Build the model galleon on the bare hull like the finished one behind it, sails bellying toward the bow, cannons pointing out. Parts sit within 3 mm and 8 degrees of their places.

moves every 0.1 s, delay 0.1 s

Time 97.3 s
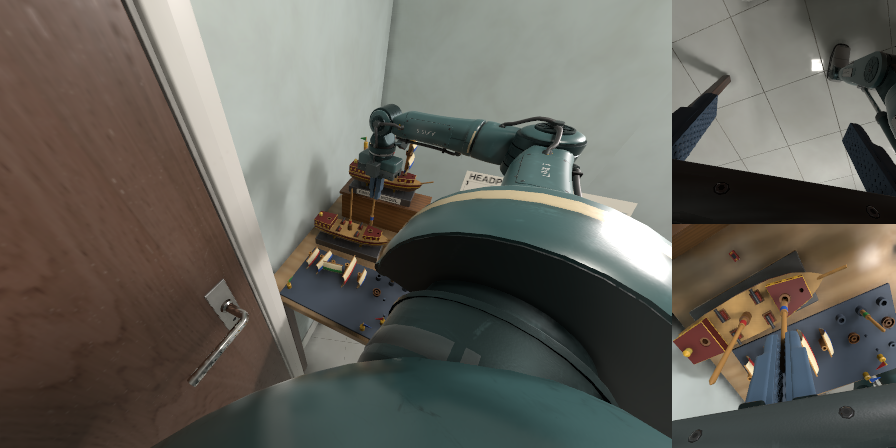C542 R533597392499600501577501436005e585541338 L424641160500600500566500575110e459538114 E451541

R500505500
R500506500
R500506500
R500506500
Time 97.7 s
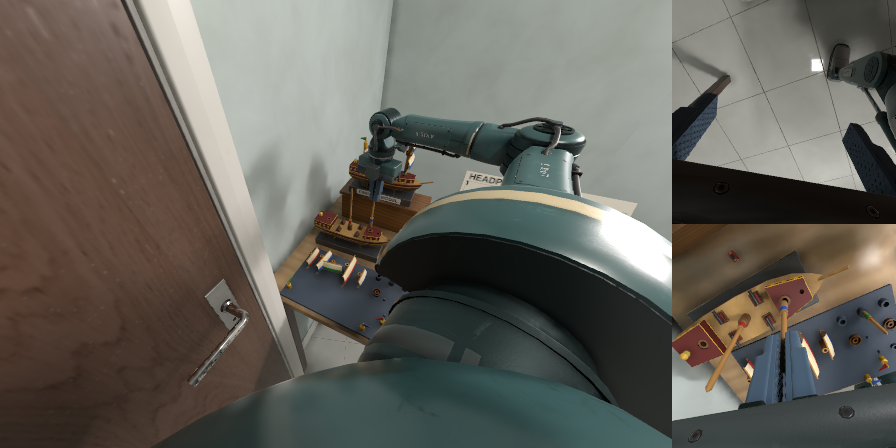C542 R532599393499600501577501436005e585541338 L424641160500600500566500575110e459538114 E451541

R500506500
R500506500
R500505500
R500505500
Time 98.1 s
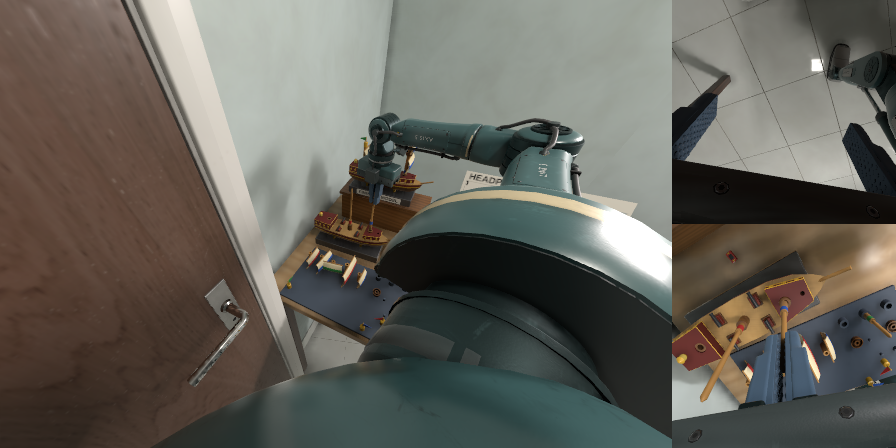C542 R532602393499600501577501436005e585541338 L424641160500600500566500575110e459538114 E451541

R500505500
R500500500
hold
hold
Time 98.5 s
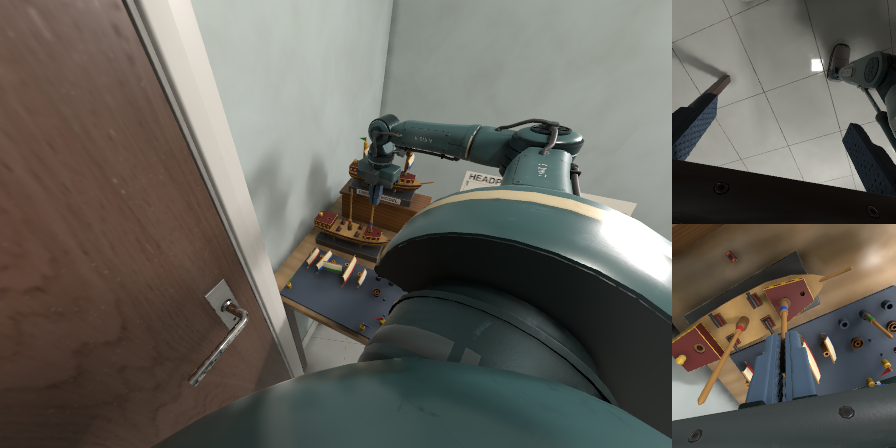C542 R532602393499600501577501436005e585541338 L424641160500600500566500575110e459538114 E451541

hold
hold
hold
hold
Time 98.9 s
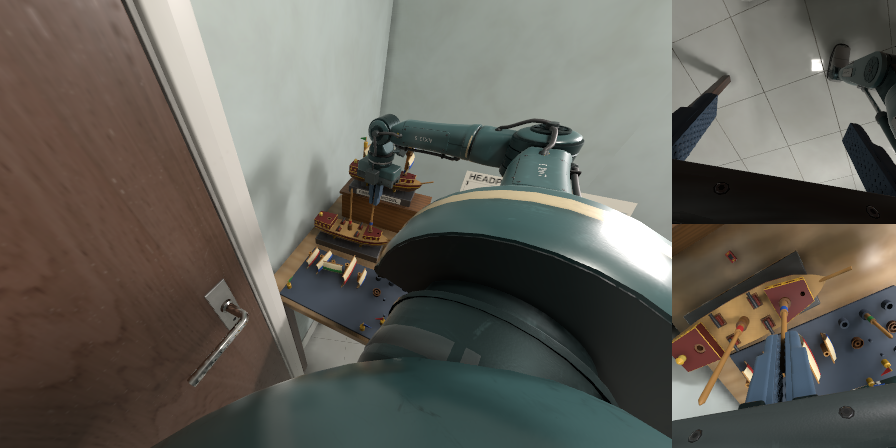C542 R532603393499600501577501436005e585541338 L424641160500600500566500575110e459538114 E451541

R500500500499500500500
R500500499499499500500
hold
hold
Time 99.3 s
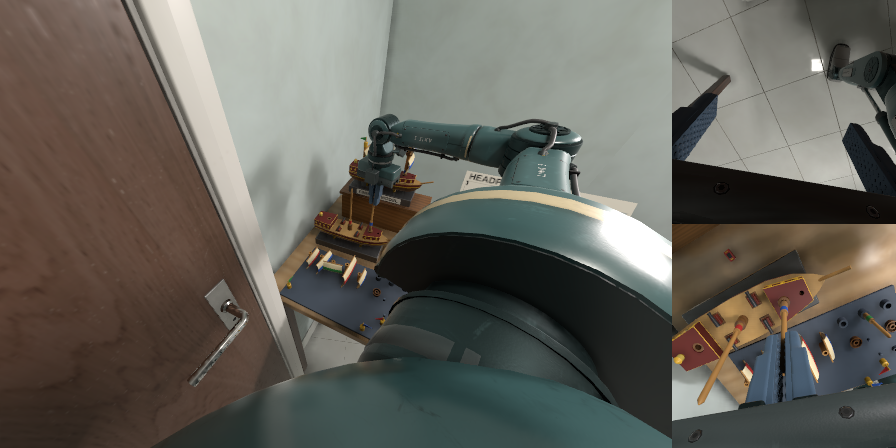C542 R532603392499600500577501437005e585541338 L424641160500600500566500575110e459538114 E451541

R500501500
R500504500
R500506500500501500500
R500505500499504500500
R500504500499507500500
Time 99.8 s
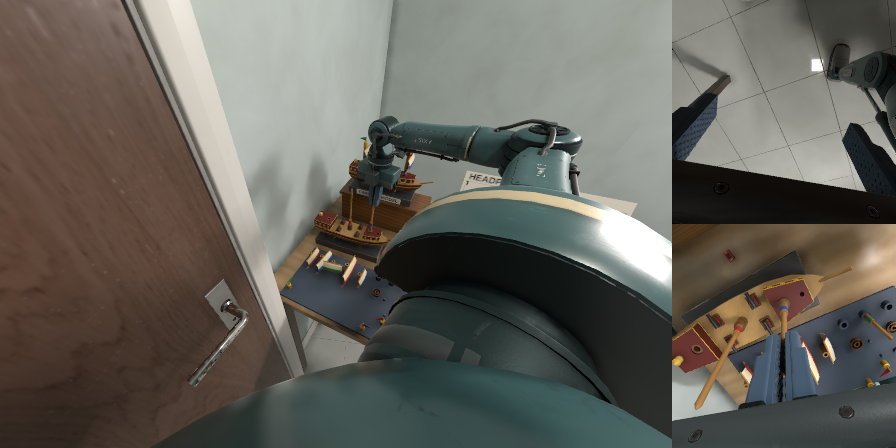C542 R532604392499600501577501436005e585542338 L424641160500600500566500575110e459538114 E451541

R500505500500508500500
R500506500500509500500
R500505500500510500500
R500505500500511500500
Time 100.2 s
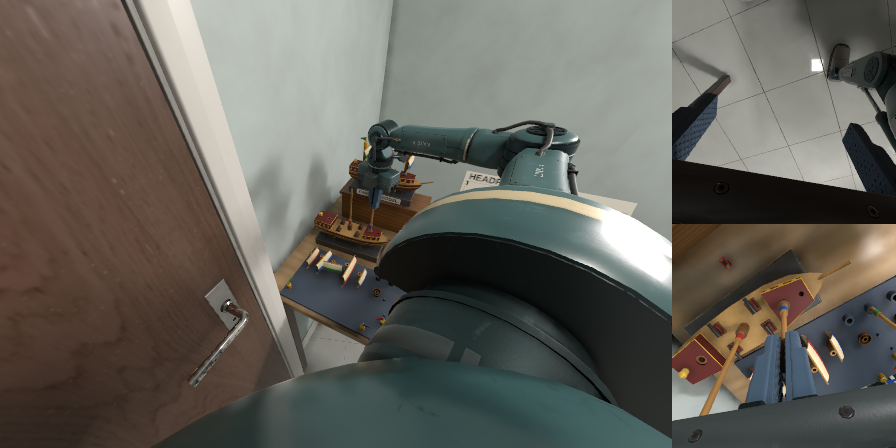C542 R532606392499600500569501428005e584542339 L424641160500600500566500575110e459538114 E451541

R500505500500509500500
R500505500500507500500
R500503500500505500500
hold
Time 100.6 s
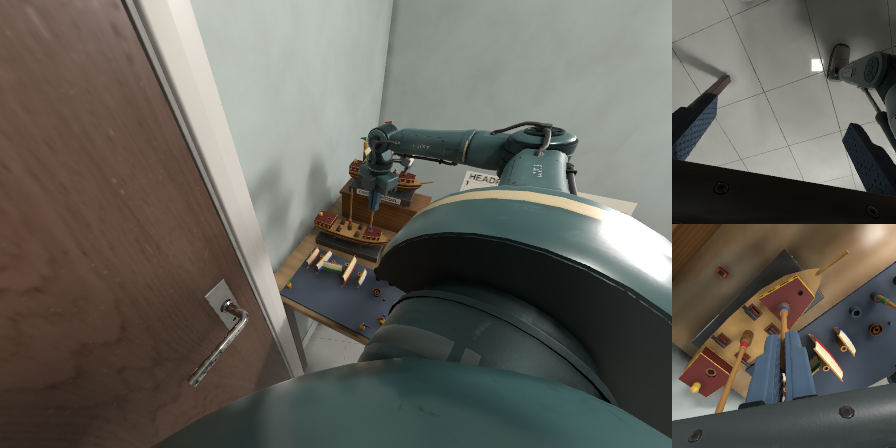C542 R532608393499600500558501419005e584542339 L424641160500600500566500575110e459538114 E451541

hold
R500500500
hold
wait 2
R500500500500500500510
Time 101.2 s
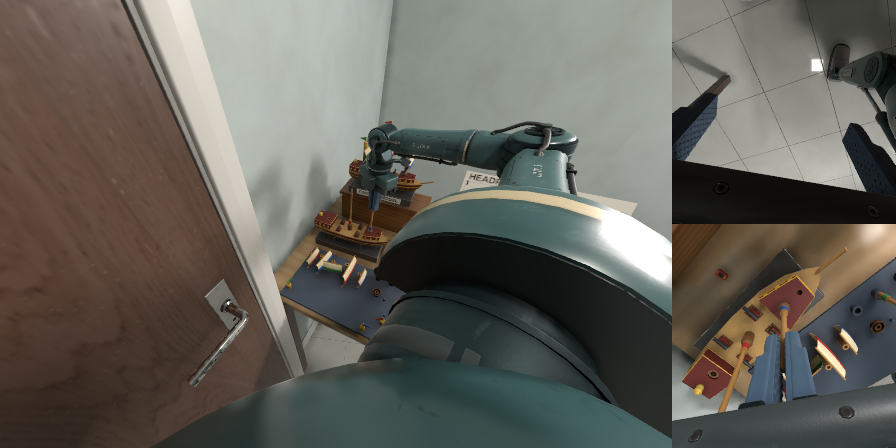C542 R532608392499600500557501418005e584542339 L424641160500600500566500575110e459538114 E451541

R500500500500500500509
hold
hold
hold
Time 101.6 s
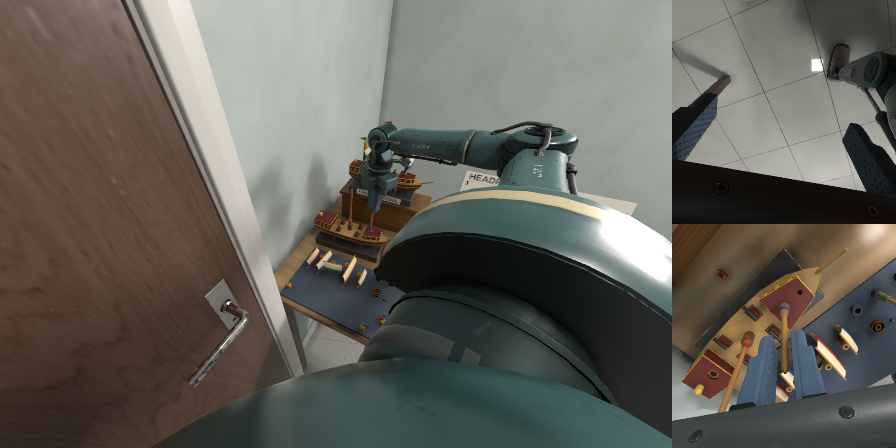C542 R532608392499600500557501418014e584542339 L424641160500600500566500575110e459538114 E451541

R500495500
R500488500
R500476500
R500464500500499500500
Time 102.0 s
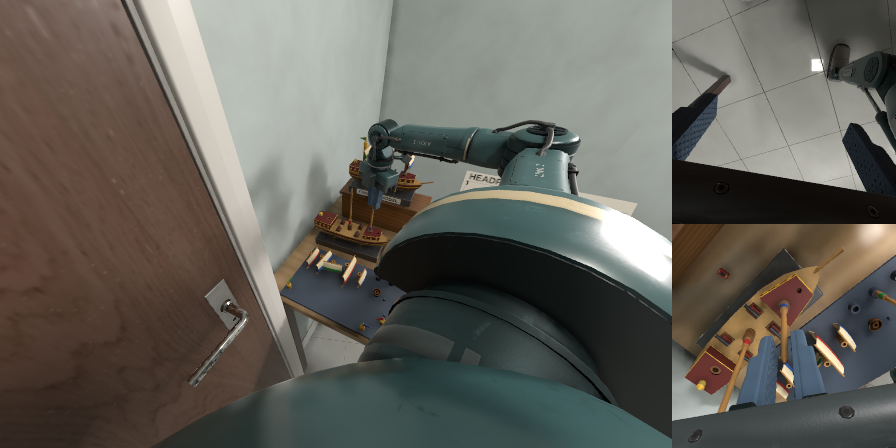C542 R532604392499600500557501418014e584542339 L424641160500600500566500575110e459538114 E451541

R503463493500497500500
R507471482500495500500
R511492473500495500500
R513518467500495500504
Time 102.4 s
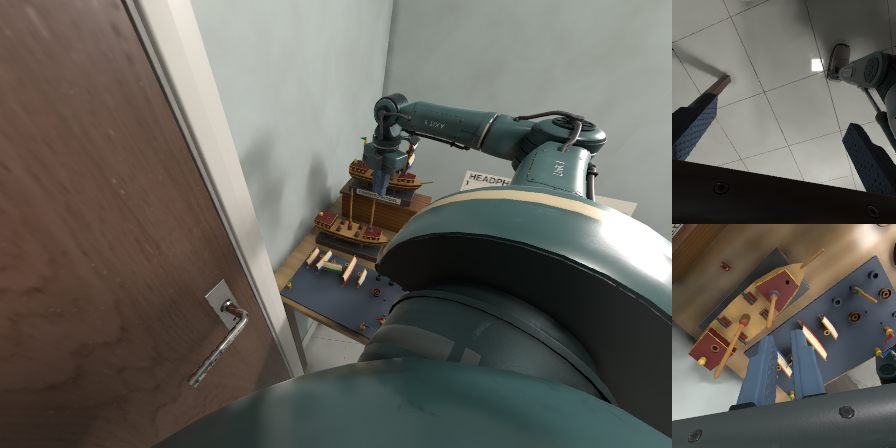C542 R535590387499600501561501421014e588538336 L424641160500600500566500575110e459538114 E451541

R514533465499495500500
R514536465499494500500
R513536465500494500500
R513536464500495500500e511489484
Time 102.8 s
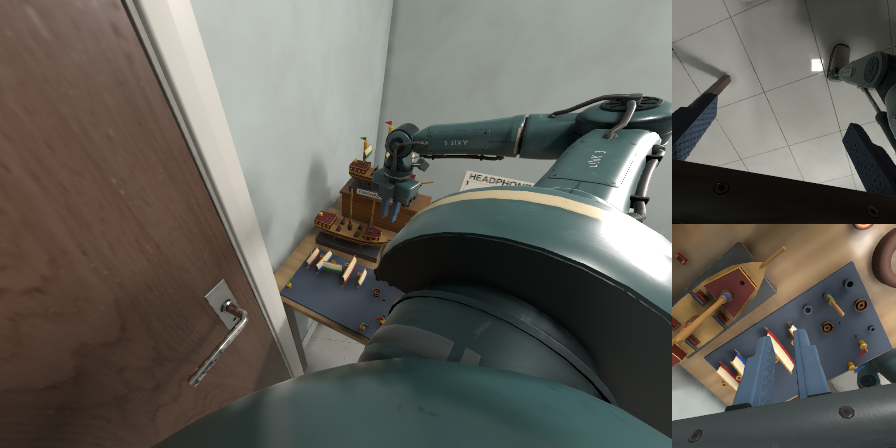C542 R541605372500600501568501426018e595530326 L424641160500600500566500575110e459538114 E451541

R514535465499495500500
R513533467500495500500
R510529475500496500500
R505523486
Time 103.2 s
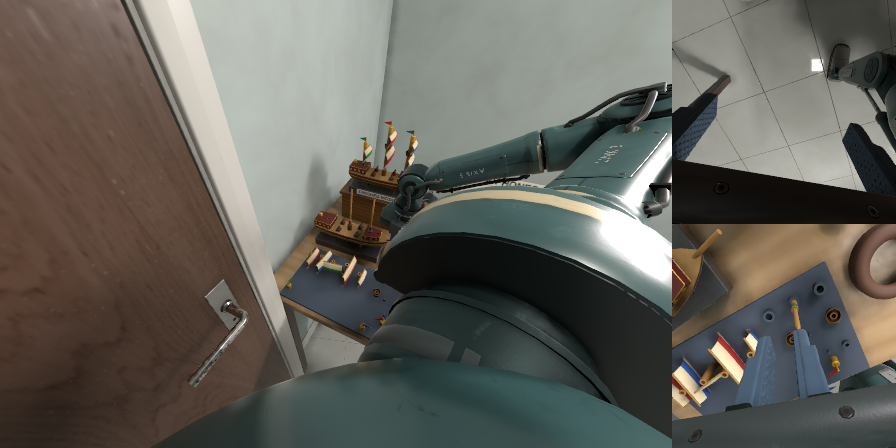C542 R546620357500600501573501432018e598525321 L424641160500600500566500575110e458538114 E451541

R502514495500499500500
R500505499
hold
hold
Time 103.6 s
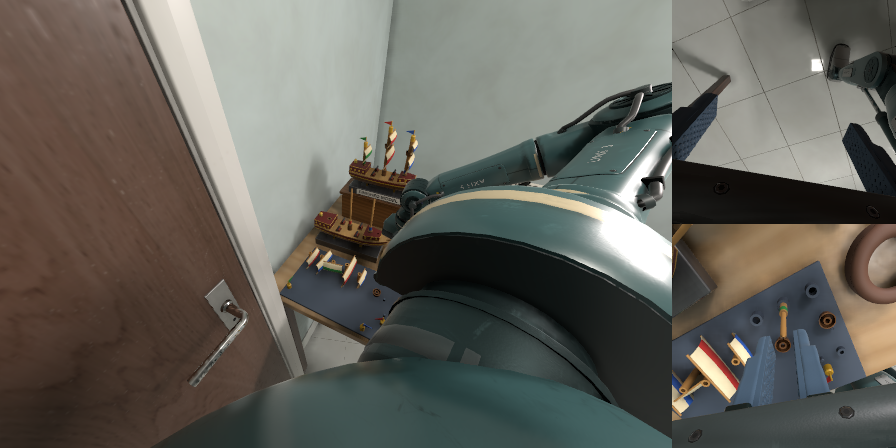C542 R547625354500600501574501433018e598525322 L424641160500600500566500575110e458538114 E451541

R500508501
R500516501
R501519501
R500518500
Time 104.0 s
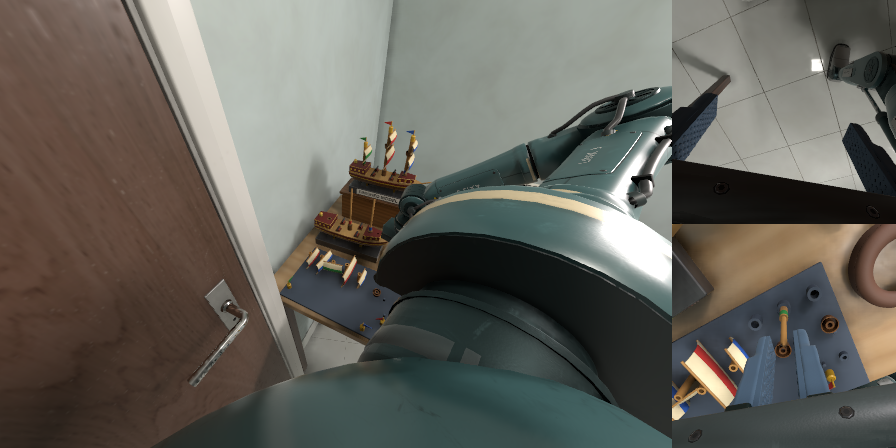C542 R547630355500600501574501433018e597527324 L424641160500600500566500575110e458538114 E451541

R500515500
R500513500
R500509500
R500505500
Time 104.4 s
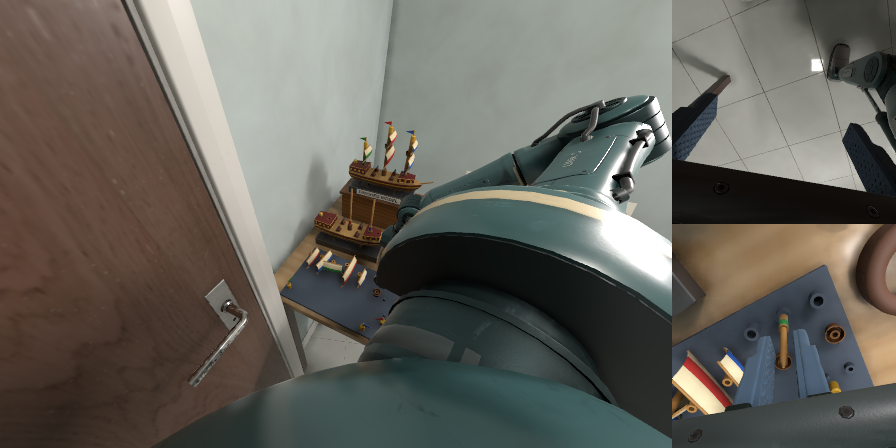C542 R547636355500600501574501433018e595530327 L424641160500600500566500575110e458538114 E451541

hold
hold
R500500500500500500482
hold
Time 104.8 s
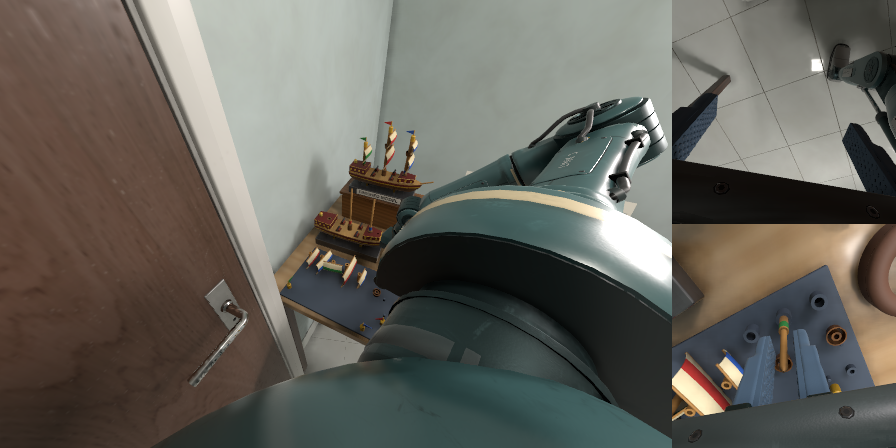C542 R547637355500600501574501433018e594531328 L424641160500600500566500575110e458538114 E451541

hold
hold
hold
hold
R500492500
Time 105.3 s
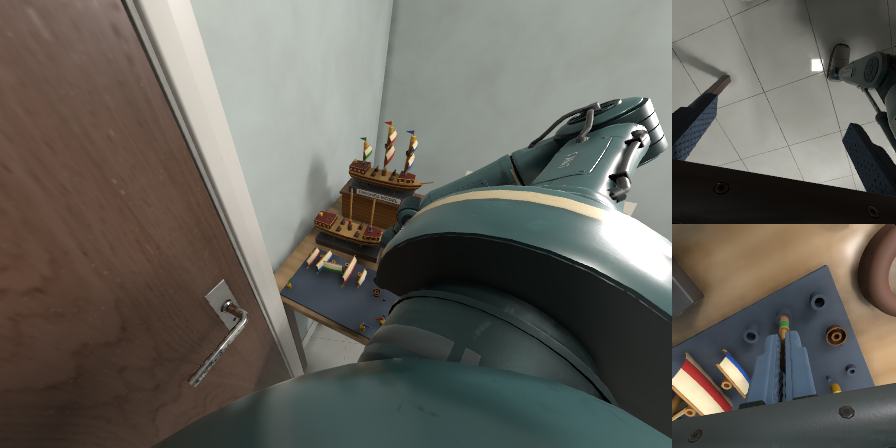C542 R547637355500600501574501433005e594531328 L424641160500600500566500575110e458538114 E451541

R500482500
R499468501
R496459503500499500500e511488482
R486461514
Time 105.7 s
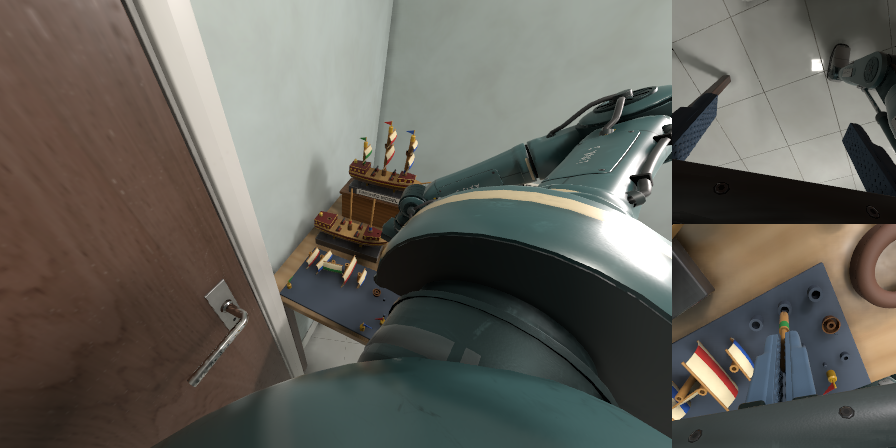C542 R547626355500600501574501433005e597527324 L424641160500600500566500575110e458538114 E451541

R476470527
R467481536499499500500
R463489539
R463492539501499500500
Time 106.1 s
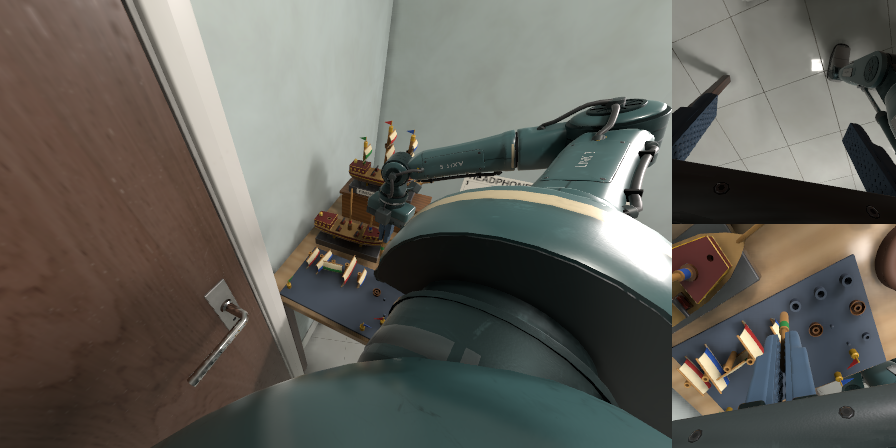C542 R535614367499600500575500434005e595530327 L424640160500600500566500575110e459537114 E451541

R463492540501499500500
R463492540
R462492540501499500500
R463492539501498500500
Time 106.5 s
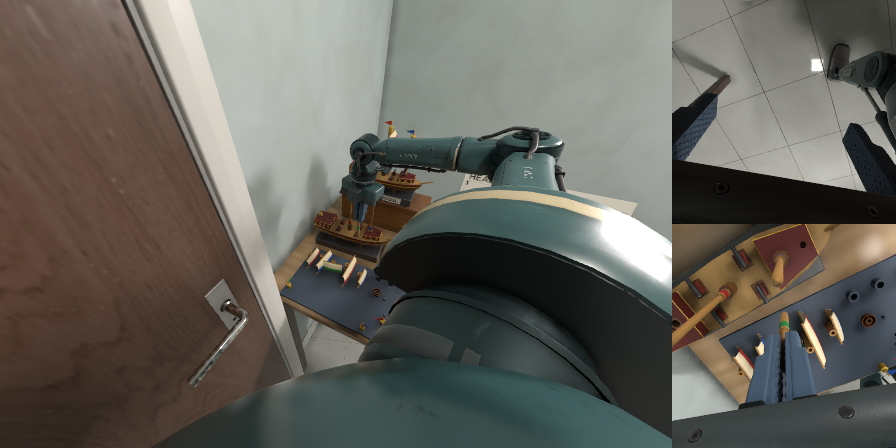C542 R519611385499600500576500435005e582544340 L424640160500600500566500575110e459537114 E451541

R463492540e452518522
R463492540
R466493537501499500500
R476501526
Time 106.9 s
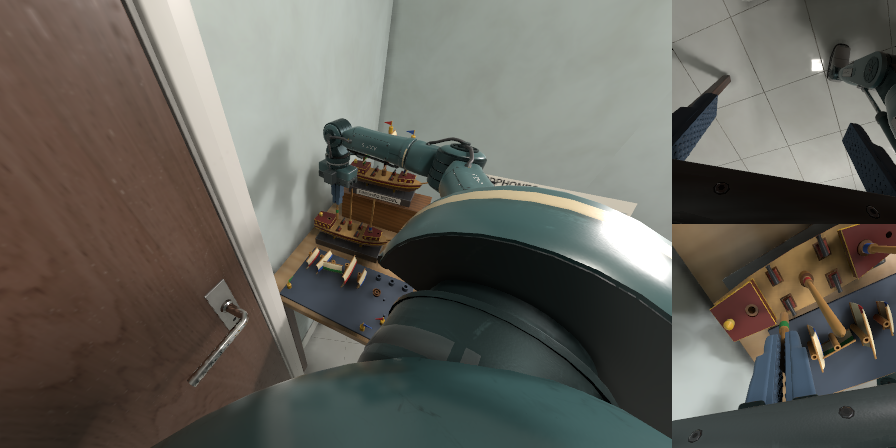C542 R502607402499600499577500436005e560554350 L424641160500600500566500575110e459538114 E451541

R487507515
R496506507
hold
hold
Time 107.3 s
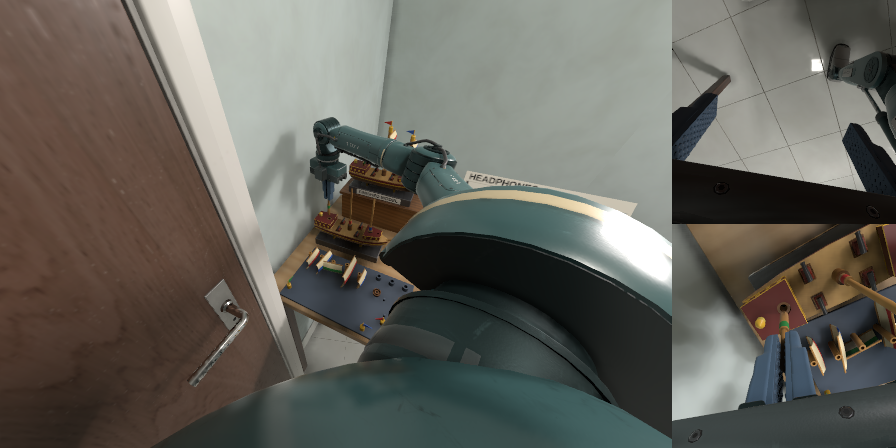C542 R497609408499600500577501436005e549556353 L424641160500600500566500575110e458538114 E451541

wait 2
R501502500
R501504501
R500504501
R500505500
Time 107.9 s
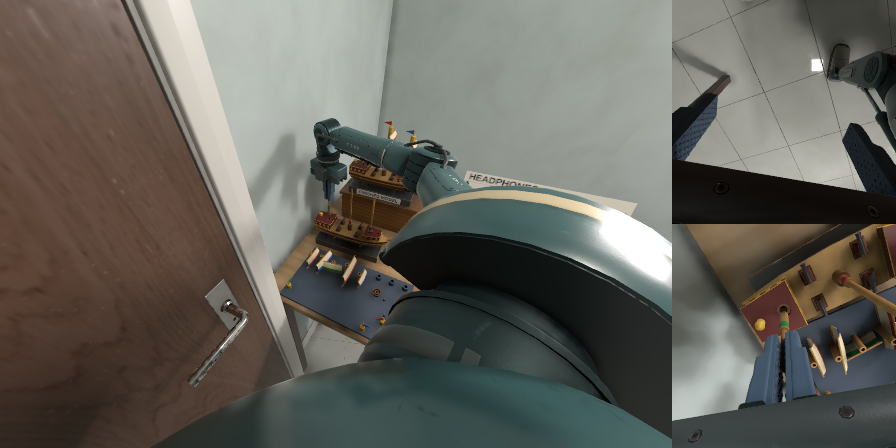C542 R498610408499600500577501436005e549556353 L424641160500600500566500575110e458538114 E451541

R500505500
R500505500
R500505500
R500506499
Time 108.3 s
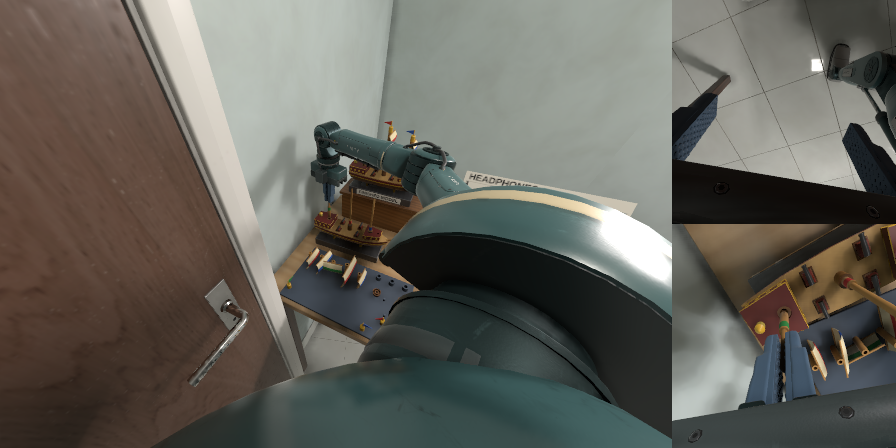C542 R498612408499600500577501436005e549557353 L424641160500600500566500575110e458538114 E451541

R500506499
R500505500
R499505500
R500505500
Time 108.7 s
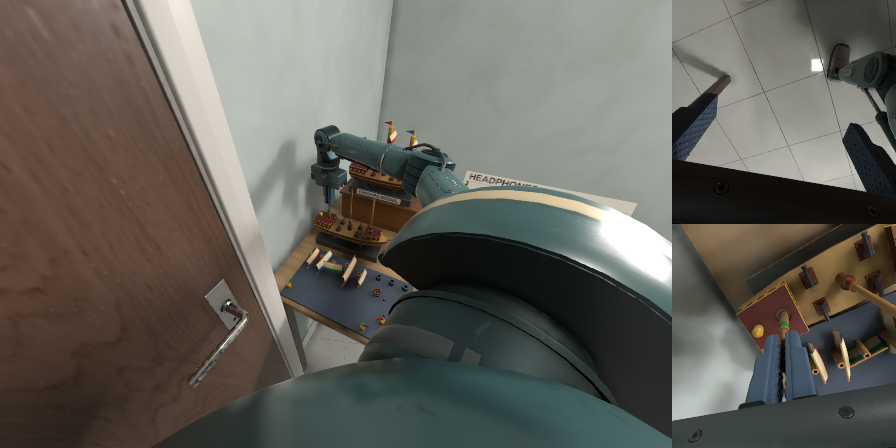C542 R498614408499600500577501436005e549557353 L424641160500600500566500575110e458538114 E451541

R500505500500497500500
R500504500500493500500
R500505500500491500500
R500505500500490500500
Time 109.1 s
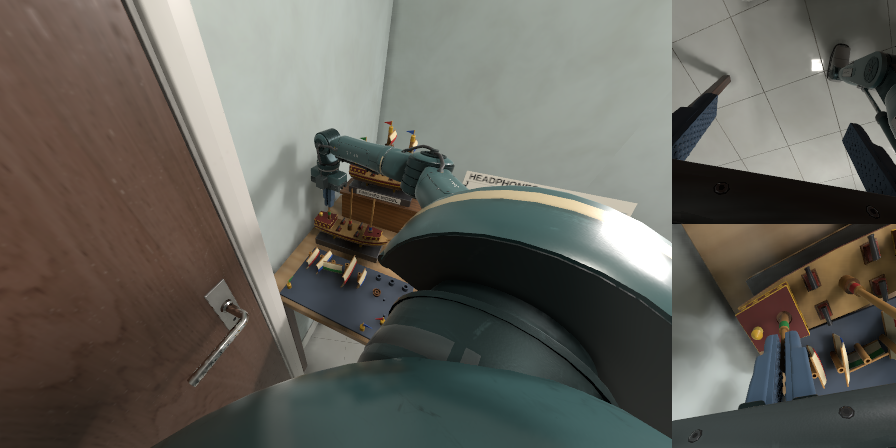C542 R497616408499600500580501440005e548558352 L424641160500600500566500575110e458538114 E451541

R500505500500490500500
R500505500500491500500
R500505500500491500500
R500504500499492500500
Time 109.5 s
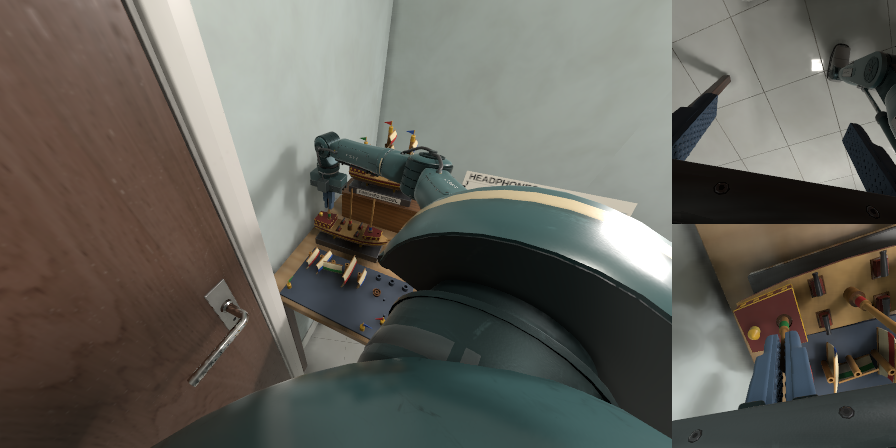C542 R497619408499600501588501453005e548559352 L424641160500600500566500575110e458538114 E451541

R500503500499495500500
hold
R500500500500501500500
R500500500500502500500
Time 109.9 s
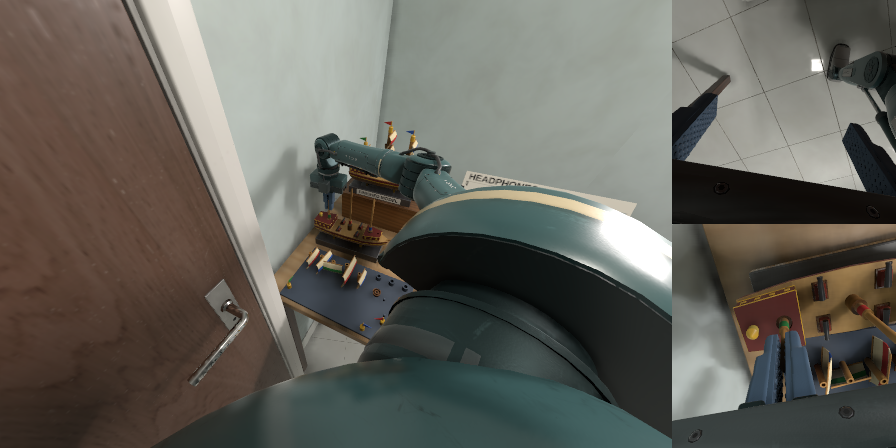C541 R497619409499600500592501460005e547559353 L424641161500600500566500575110e458538114 E451541

hold
hold
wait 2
R500500500500501500510
R500500499500501500509
